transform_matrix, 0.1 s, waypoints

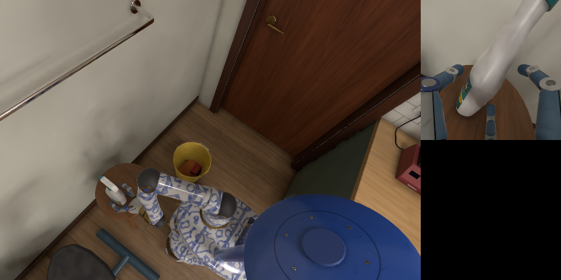R 507 194 542, 97 2 -25, 2 -100 0, 106, tips 0 -61 147, 53 31 147, -52 30 146. Camera 154 325 1810, 12 -48 -87, -81 -56 20
matrix: 0.250 0.019 0.968 0.507 0.005 -1.000 0.019 0.194 0.968 0.001 -0.250 0.542; gripper: 0.106; thumb: 0.000 -0.061 0.147; index: 0.053 0.031 0.147; middle: -0.052 0.030 0.146

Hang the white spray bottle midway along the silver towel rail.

matrix: 0.203 0.019 0.979 0.526 0.002 -1.000 0.019 0.195 0.979 -0.002 -0.203 0.525; gripper: 0.099; thumb: 0.000 -0.059 0.147; index: 0.049 0.028 0.147; middle: -0.047 0.027 0.146
